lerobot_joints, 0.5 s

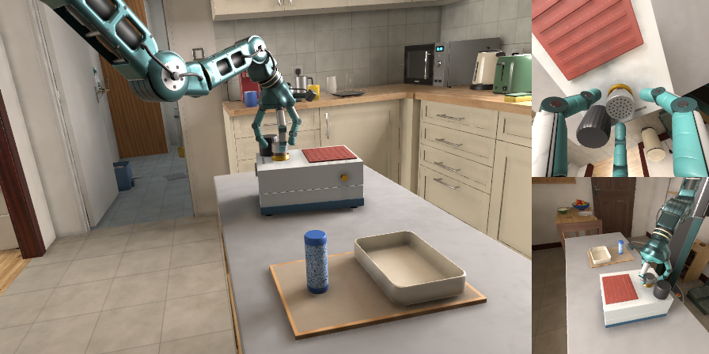R joints -8 34 71 -9 -66 -166, 627 58 969, 0 0 -100, -100 10 0, 66, tips 0 -41 153, 36 21 152, -36 21 152. Torso joints 794. Base. Camera -52 -644 1178, 63 72 -29, 73 -68 -8
{"j1.pos": -7.6, "j2.pos": 34.0, "j3.pos": 71.3, "j4.pos": -9.0, "j5.pos": -66.5, "j6.pos": -166.0, "grip.pos": 45, "thumb_x.pos": 0.0, "thumb_y.pos": -40.8, "thumb_z.pos": 152.5, "index_x.pos": 35.9, "index_y.pos": 20.7, "index_z.pos": 152.3, "middle_x.pos": -35.9, "middle_y.pos": 20.7, "middle_z.pos": 152.3, "t1.pos": 794.3, "forward.pos": 0.0, "left.pos": 0.0, "turn_left.pos": 0.0}

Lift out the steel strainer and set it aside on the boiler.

{"j1.pos": -7.7, "j2.pos": 33.8, "j3.pos": 69.9, "j4.pos": -9.3, "j5.pos": -64.9, "j6.pos": -165.5, "grip.pos": 45, "thumb_x.pos": 0.0, "thumb_y.pos": -41.7, "thumb_z.pos": 152.5, "index_x.pos": 35.8, "index_y.pos": 20.5, "index_z.pos": 152.4, "middle_x.pos": -35.8, "middle_y.pos": 20.5, "middle_z.pos": 152.3, "t1.pos": 794.3, "forward.pos": -0.1, "left.pos": 0.0, "turn_left.pos": 0.0}
